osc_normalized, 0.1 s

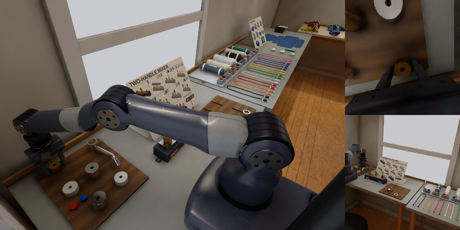R 686 272 31, 0 0 -100, 0 100 0, 55. Base. Camera 56 388 655, 45 -65 -61, -81 -59 3

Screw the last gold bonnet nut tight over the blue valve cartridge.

[0.000, 0.000, -0.003, 0.000, 0.000, 0.000, 0.00, 0.000, 0.000, 0.000]
